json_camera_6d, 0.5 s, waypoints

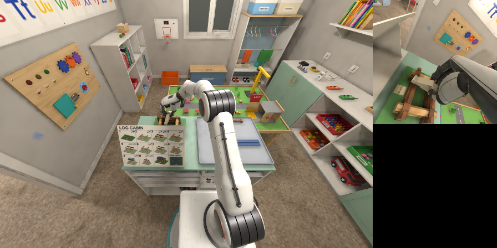R -138 -72 966, -9 65 76, -97 -22 8, 17, tips 21 47 177, 34 86 178, 8 85 177, -14 61 80, -31 59 72. Base. Head 0 48. Camera 842, 0 -67 -74
{"arm": {"position": [-0.138, -0.072, 0.966], "rotation": [-0.221, 0.728, -0.649, -0.971, -0.224, 0.080], "gripper": 0.017, "thumb": [0.021, 0.047, 0.177], "index": [0.034, 0.086, 0.178], "middle": [0.008, 0.085, 0.177], "ring": [-0.014, 0.061, 0.080], "little": [-0.031, 0.059, 0.072]}, "base": [0.000, 0.000, 0.000], "head": [0.001, 0.837]}

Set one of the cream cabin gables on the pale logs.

{"arm": {"position": [-0.218, -0.058, 0.980], "rotation": [-0.032, 0.748, -0.663, -0.992, -0.104, -0.069], "gripper": 0.002, "thumb": [0.023, 0.064, 0.172], "index": [0.032, 0.078, 0.176], "middle": [0.008, 0.078, 0.175], "ring": [-0.014, 0.062, 0.079], "little": [-0.030, 0.058, 0.073]}, "base": [0.000, 0.000, 0.000], "head": [-0.001, 0.836]}
